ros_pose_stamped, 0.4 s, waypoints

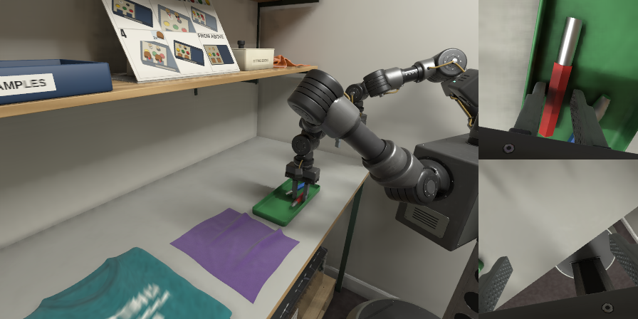R 449 88 156, 0 0 -100, 0 -100 0, 110. L 356 399 21, 0 0 -100, 88 48 0, 29. Camera -308 971 527, 83 -40 -39, -43 -90 1
right_pose: {position: {x: 0.4489, y: 0.0878, z: 0.1557}, orientation: {x: 1.000, y: 0.000, z: 0.000, w: 0.001}}
right_gripper: {position: 0.1100}
left_pose: {position: {x: 0.3556, y: 0.3992, z: 0.0214}, orientation: {x: 0.512, y: 0.859, z: -0.001, w: 0.001}}
left_gripper: {position: 0.0291}

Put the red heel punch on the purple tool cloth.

right_pose: {position: {x: 0.4487, y: 0.0871, z: 0.1558}, orientation: {x: 1.000, y: -0.001, z: 0.000, w: 0.000}}
left_pose: {position: {x: 0.3557, y: 0.3985, z: 0.0183}, orientation: {x: 0.512, y: 0.859, z: 0.000, w: 0.002}}
